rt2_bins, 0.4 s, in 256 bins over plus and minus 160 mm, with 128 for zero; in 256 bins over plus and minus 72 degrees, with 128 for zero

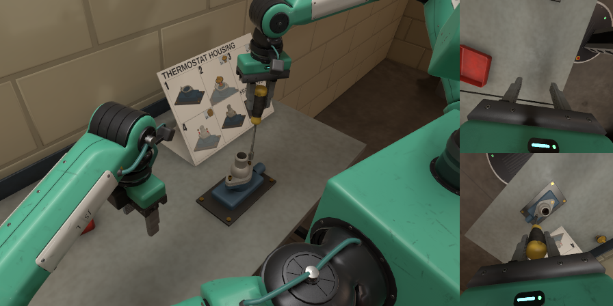R 488 -20 291, 0 0 -100, 28 96 0, 33. L 376 339 222, 1 0 -100, -97 -25 -1, 60. Base. Camera -11 444 738, 58 -46 -67, -57 -82 6

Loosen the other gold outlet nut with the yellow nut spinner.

0 129 129 121 128 128 127 201 128 128 128 128 128 128 116 128 128 128
